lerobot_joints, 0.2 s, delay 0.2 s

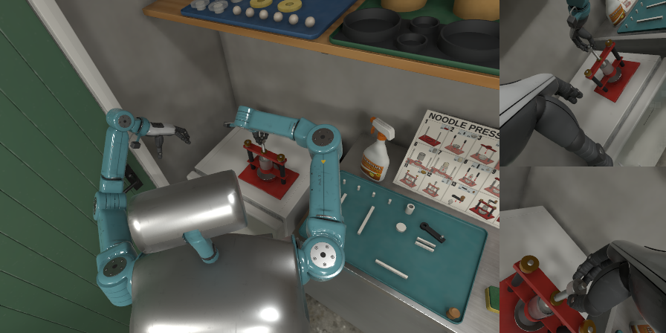R joints 110 18 -102 76 68 -85 89, 619 -130 191, -1 1 -100, 87 -50 -1, 21, tips 14 26 124, 24 62 125, 6 62 126. L joints 80 30 -31 81 78 -101 -21, 552 198 271, 0 0 -100, -50 86 0, 96, tips 15 12 123, 21 -106 124, 4 -106 125. Torso joints 342. Base. Camera -199 -162 986, 65 8 -76, -5 -99 -15
{"right_j1.pos": 109.9, "right_j2.pos": 18.2, "right_j3.pos": -101.8, "right_j4.pos": 76.3, "right_j5.pos": 68.2, "right_j6.pos": -84.5, "right_j7.pos": 89.3, "right_grip.pos": 21, "right_thumb_x.pos": 14.4, "right_thumb_y.pos": 26.1, "right_thumb_z.pos": 123.9, "right_index_x.pos": 23.8, "right_index_y.pos": 61.6, "right_index_z.pos": 124.9, "right_middle_x.pos": 6.5, "right_middle_y.pos": 61.9, "right_middle_z.pos": 125.6, "left_j1.pos": 79.5, "left_j2.pos": 30.2, "left_j3.pos": -30.9, "left_j4.pos": 80.7, "left_j5.pos": 77.5, "left_j6.pos": -100.8, "left_j7.pos": -20.9, "left_grip.pos": 100, "left_thumb_x.pos": 15.2, "left_thumb_y.pos": 12.0, "left_thumb_z.pos": 123.1, "left_index_x.pos": 21.2, "left_index_y.pos": -105.7, "left_index_z.pos": 124.2, "left_middle_x.pos": 4.1, "left_middle_y.pos": -106.2, "left_middle_z.pos": 125.3, "t1.pos": 341.7, "forward.pos": 0.0, "left.pos": 0.0, "turn_left.pos": 0.0}

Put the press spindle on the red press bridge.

{"right_j1.pos": 109.9, "right_j2.pos": 18.3, "right_j3.pos": -101.8, "right_j4.pos": 76.3, "right_j5.pos": 68.2, "right_j6.pos": -84.5, "right_j7.pos": 89.3, "right_grip.pos": 37, "right_thumb_x.pos": 14.3, "right_thumb_y.pos": 17.8, "right_thumb_z.pos": 124.3, "right_index_x.pos": 24.0, "right_index_y.pos": 71.5, "right_index_z.pos": 125.4, "right_middle_x.pos": 6.5, "right_middle_y.pos": 72.7, "right_middle_z.pos": 125.9, "left_j1.pos": 79.6, "left_j2.pos": 30.2, "left_j3.pos": -30.9, "left_j4.pos": 80.7, "left_j5.pos": 77.5, "left_j6.pos": -100.9, "left_j7.pos": -20.9, "left_grip.pos": 100, "left_thumb_x.pos": 15.2, "left_thumb_y.pos": 12.0, "left_thumb_z.pos": 123.1, "left_index_x.pos": 21.2, "left_index_y.pos": -105.7, "left_index_z.pos": 124.2, "left_middle_x.pos": 4.1, "left_middle_y.pos": -106.2, "left_middle_z.pos": 125.3, "t1.pos": 341.7, "forward.pos": -0.1, "left.pos": 0.1, "turn_left.pos": 0.0}
